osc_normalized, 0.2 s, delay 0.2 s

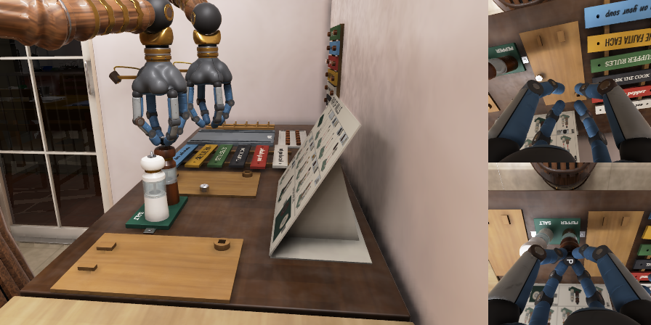R 565 46 183, -1 0 -100, 71 71 0, 19, tips 0 -20 179, 20 0 179, 1 19 179, -18 0 178. L 638 255 185, 0 0 -100, -58 82 0, 35, tips 0 27 179, 27 0 179, 0 -28 179, -27 0 179. Base. Camera 862 -802 390, -11 95 -30, 99 11 -1

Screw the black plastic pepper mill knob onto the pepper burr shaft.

[0.001, 0.002, 0.000, 0.002, 0.006, -0.660, 0.96, 0.000, 0.000, 0.000, 0.000, 0.000, 0.000, 0.000, 0.000, 0.000, 0.000, 0.000, 0.000, 0.000, 0.000, 0.000, 0.000, 0.000, 0.000, 0.64, 0.000, 0.000, 0.000, 0.000, 0.000, 0.000, 0.000, 0.000, 0.000, 0.000, 0.000, 0.000, 0.000, 0.000, 0.000]
